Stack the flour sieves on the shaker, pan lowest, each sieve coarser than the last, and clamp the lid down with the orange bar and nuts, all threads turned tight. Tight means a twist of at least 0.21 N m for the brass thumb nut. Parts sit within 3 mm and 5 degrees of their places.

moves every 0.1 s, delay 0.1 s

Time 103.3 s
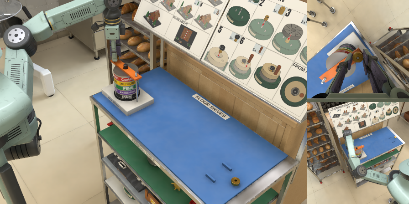C539 R459695565500600500501500600028e381657525

hold
hold
R500500500500523500500
R500500500500546500500
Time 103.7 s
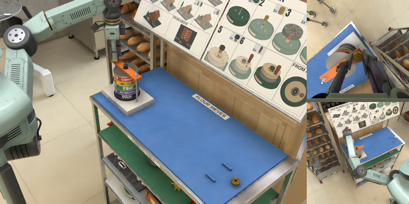C539 R459695565500600500504500600027e381657525

R500500500500556500500
R500500501500555500500
R500500501500557500500
R500500501500557500500
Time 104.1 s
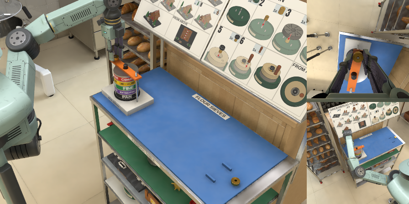C539 R459695565500600500567500574027e382662527

R500500501500557500500
R500500501500556500500
R500500500500556500500
R500500500500556500500
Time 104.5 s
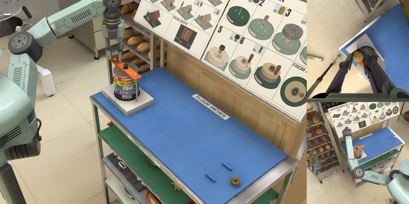C539 R459695565500600500599500490027e382666529

R500500500500556500500e501503501
R500500500500557500500
R500500500500557500500
R500500500500556500500e499497499
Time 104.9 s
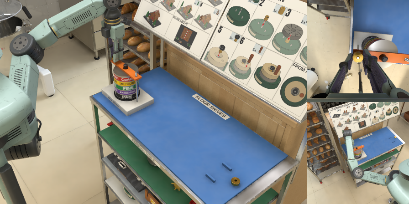C539 R459695565500600500561500420027e383669530

R500500500500557500500
R500500500500555500500
R500500500500556500500e500499500
R500500500500556500500e499495498
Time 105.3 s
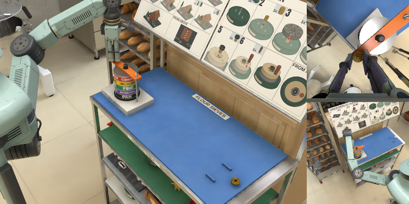C539 R459695565500600500493500400027e383670531

R500500500500557500500
R500500500500556500500e500500500
R500500499500557500500e499497499
R500500499500555500500
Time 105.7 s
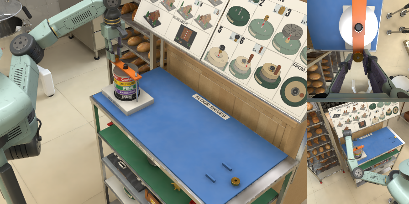C539 R459695565500600500416500446027e383669531

R500500500500556500500e501503501
R500500500500557500500e500497499
R499500500500556500500
R499500500500557500500
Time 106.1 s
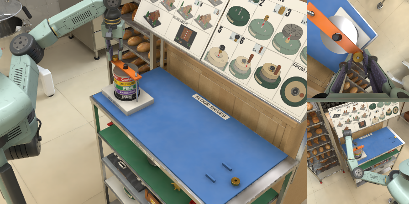C539 R459695565500600500403500525027e383669530

R499500500500556500500
R499500500500552500500
R499500500500533500500
R499500500500513500500
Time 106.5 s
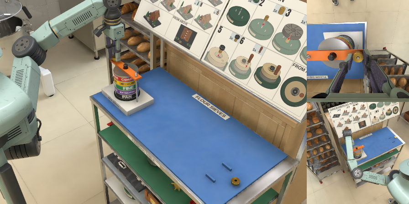C539 R459695565500600500447500585027e384672532

hold
R499500500500500500500
R499500500500500500510
hold
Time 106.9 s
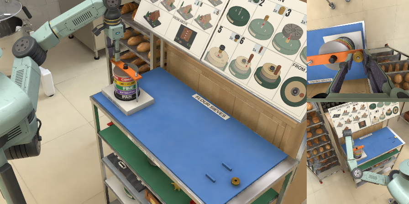C539 R459695565500600500452500587027e384672532

hold
hold
R501500500500496500500
R500500500500478500500
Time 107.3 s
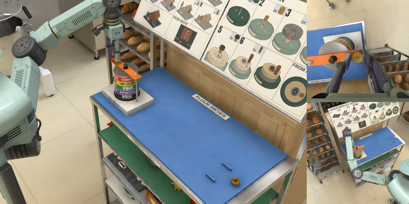C539 R459695565500600500451500587037e384672532

R500500500500457500500
R500500500500447500500
R500498500500449500500
R501490500500467500500
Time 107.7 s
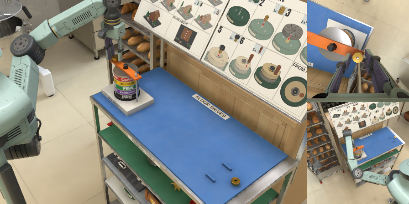C539 R459695565500600500410500544037e383670531

R502481497499486500508
R510477486498492501500
R518479474496488501500
R525485465495485501500
